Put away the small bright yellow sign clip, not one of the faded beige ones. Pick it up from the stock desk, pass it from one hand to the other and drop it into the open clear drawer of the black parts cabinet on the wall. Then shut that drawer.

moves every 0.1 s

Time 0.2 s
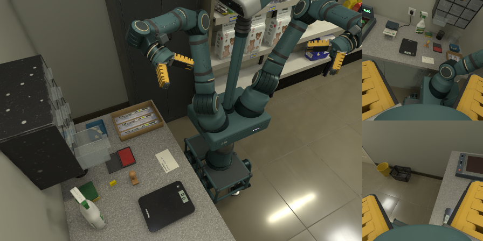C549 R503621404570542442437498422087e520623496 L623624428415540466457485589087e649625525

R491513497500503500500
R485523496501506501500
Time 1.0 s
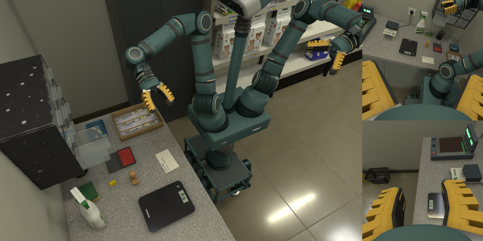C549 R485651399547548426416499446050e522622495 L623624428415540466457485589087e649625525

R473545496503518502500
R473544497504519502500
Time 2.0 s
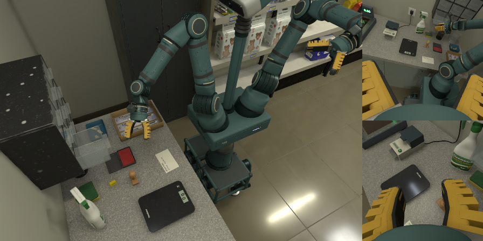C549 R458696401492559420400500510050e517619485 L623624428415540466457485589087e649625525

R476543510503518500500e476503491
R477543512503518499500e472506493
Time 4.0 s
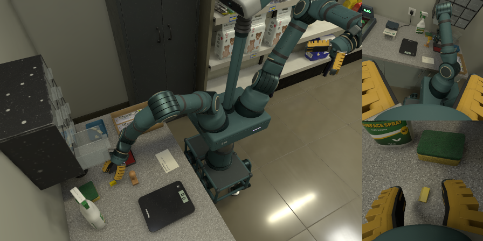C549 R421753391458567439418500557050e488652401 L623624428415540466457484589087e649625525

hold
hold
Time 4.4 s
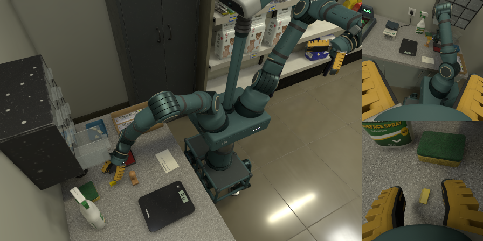C549 R421753391457567439418500557050e488653401 L623624428415540466457485589087e649625525

R497518497
R497523496501501500500
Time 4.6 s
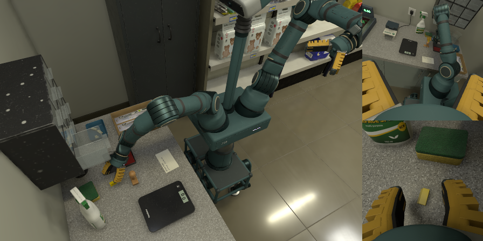C549 R420758390457567439418500557050e487656399 L623624428415540466457485589087e649625525

R498522497
R499518499
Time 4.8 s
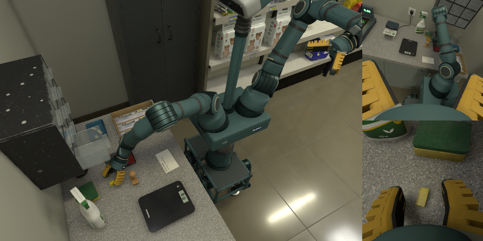C549 R420762389457567440419500558050e486660397 L623624428415540466457484589087e649625525

R499514500
R499509500
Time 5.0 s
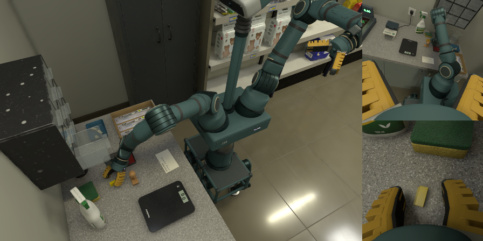C549 R420765390457567440419500558050e485663396 L623624428415540466457485589087e649625525

R500506500e500508495
R501503500
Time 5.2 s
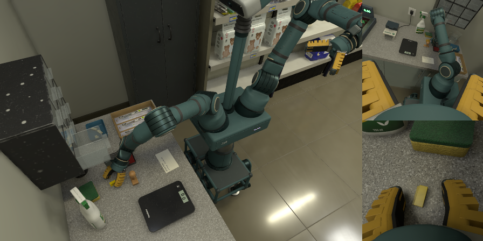C549 R420766390457567440419500558050e485665395 L623624428415540466457485589087e649625525

hold
hold
R500500500500500500460
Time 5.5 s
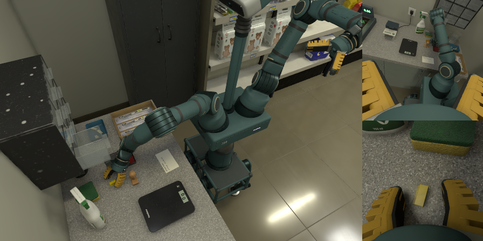C549 R420766389457567440419500558050e485665394 L623624428415540466457485589087e649625525

R500500500500500500460
R500500500500500500460
hold
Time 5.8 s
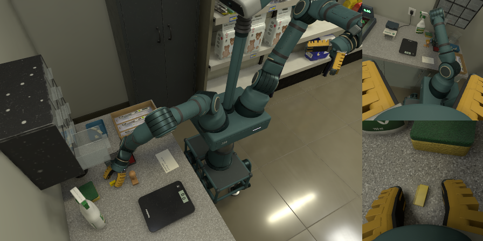C549 R420766389457567440419500558048e485665394 L623624428415540466457485589087e649625525

hold
R500500500500500500468
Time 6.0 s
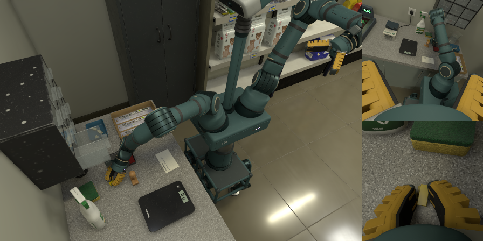C549 R420766389457567440419500558013e485665394 L623624428415540466457485589087e649625525

hold
hold
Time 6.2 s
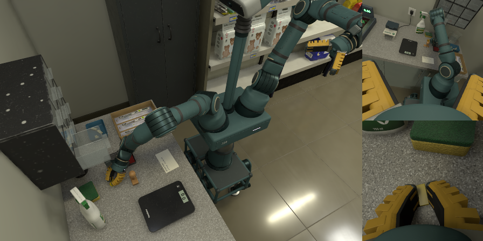C549 R420766389457567440419500558012e485665394 L623624428415540466457485589087e649625525

hold
hold
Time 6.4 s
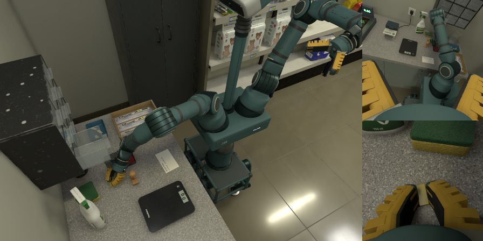C549 R420766389457567440419500558012e485665394 L623624428415540466457485589087e649625525

R500500500500500500497e503505495
R500500500500500500497e509512487
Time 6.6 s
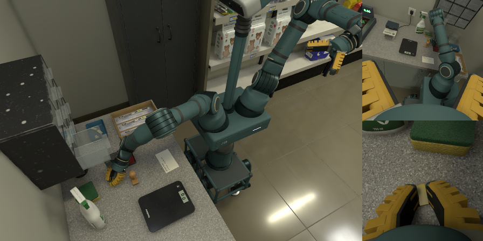C549 R420766390457567440419500558012e485666394 L623624428415540466457485589087e649625525

R500501500500500500497e514519481
Re516523479
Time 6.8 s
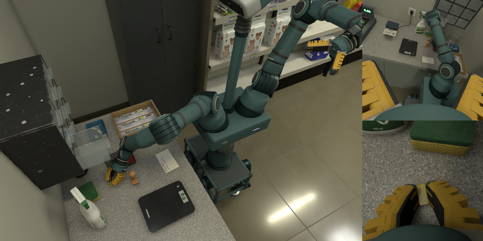C549 R420766390457567440419500558012e488670390 L623624428415540466457485589087e649625525

Re516526479
Re517527479
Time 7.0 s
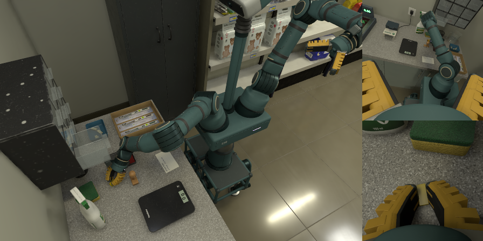C549 R420766390457567440419500558012e492675385 L623624428415540466457485589087e649625525

Re517529481
Re518530482
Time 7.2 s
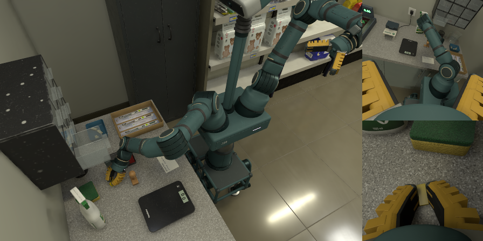C549 R420766390457567440419500558012e495680381 L623624428415540466457485589087e649625525

R500500500e517533484
Re517535485
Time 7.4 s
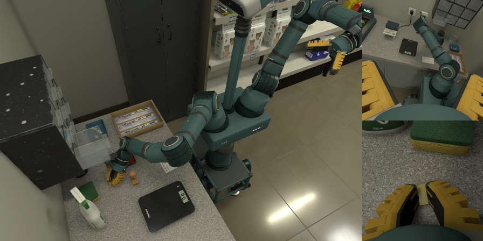C549 R420766390457568440419500558012e499687378 L623624428415540466457485589087e649625525

Re515535488
Re515536490
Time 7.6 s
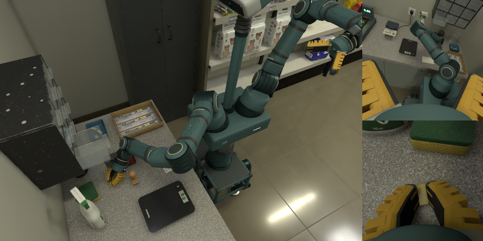C549 R420766390457568440419500558012e502694375 L623624428415540466457484589087e649625525

Re513537493
R501498501e509526496 L499502498
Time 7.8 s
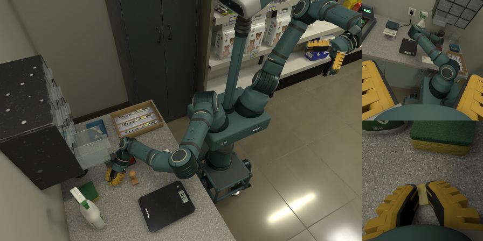C549 R420766390457568440418500558012e505702373 L623624428415540466457485589087e649625525

R502493503e505507498 L498505495
R504486507e503493499 L497510491500499499500
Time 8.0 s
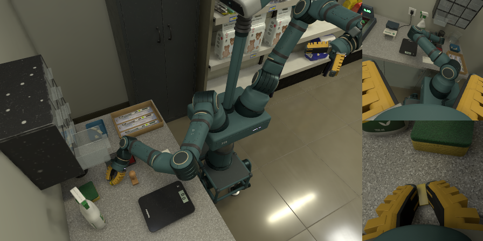C549 R420764390457567440419500558012e506704373 L623625427415540466457485589087e649624525

R506480511e503488499 L496513489500498499500
R511472515e505484499 L495515487499497499500
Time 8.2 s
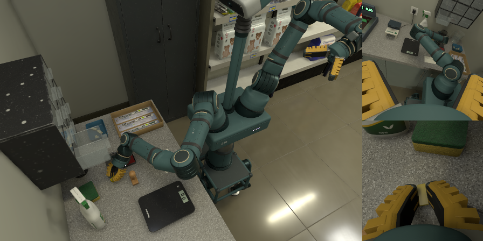C549 R422759393457567440419500558012e507702373 L622628424416541465456485588087e649624524

R516463518e506477500 L493516485499497498500
R523461519e510474500 L493517484499497498500
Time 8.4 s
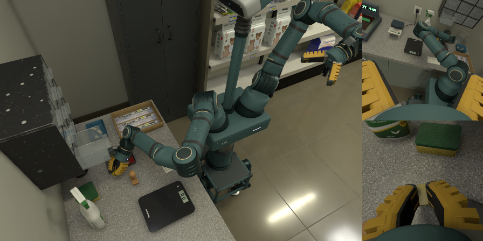C549 R426751397457567440419500558012e508697373 L620632421417542463454486588087e648624522

R527463516e515476499 L493517485500497498500
R532468503e530478496 L493518485500497498500
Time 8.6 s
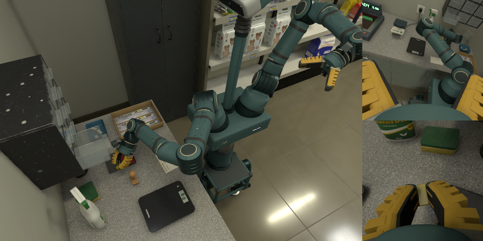C549 R431745400457567440419500558012e511692372 L619634419418543461452487587087e648623521

R536474487500499500500e543479496 L493518484500497498500
R538481474e555484496 L492518484499496498500
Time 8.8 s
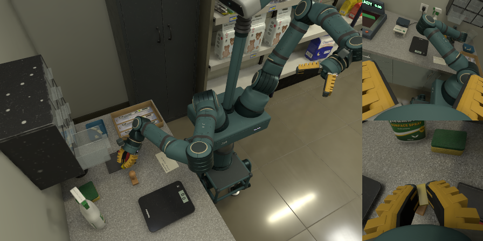C549 R438739398457567440418500558012e520688371 L617638415420544460450488586087e648623519

R535487466500499500500e559489498 L492517485499496498500
R533493462e559494502 L491517486499496498500
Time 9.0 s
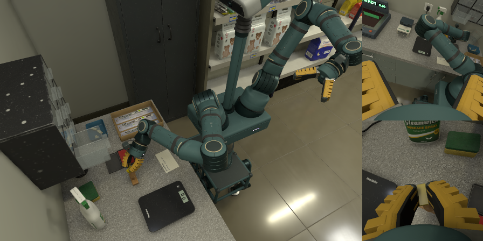C549 R447736389457567439418500557012e533685371 L615643411422545457447489584087e647622517

R531495460500498500500e557496505 L491517486500496498500
R533497459e556498509 L491518485500496497500
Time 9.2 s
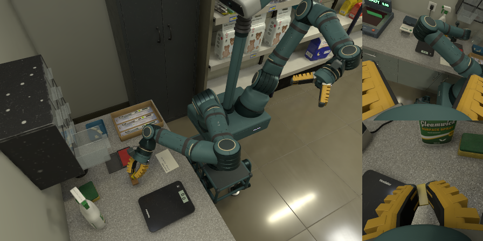C549 R454735380458567439417500556012e545684372 L613647408424546454444490583087e647622516

R534497460500498500500e556500511 L491517485500496497500
R535498463e552499515 L490517486499496498500
